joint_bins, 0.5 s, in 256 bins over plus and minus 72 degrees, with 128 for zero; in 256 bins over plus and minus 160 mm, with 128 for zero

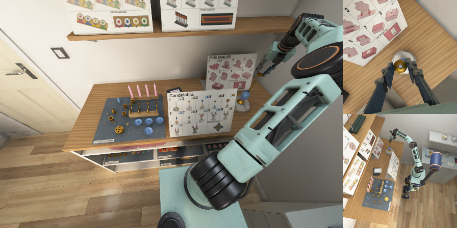R joints 62 52 41 51 -30 67 -4, 560 -500 305, 30 -16 -94, -47 -88 0, 34. Torso joints 436. Base. Head -7 53. Camera -5 126 714, 60 -7 -80, -11 -99 0

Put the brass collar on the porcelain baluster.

130 129 130 134 125 122 130 44 128 128 128 128 128 128
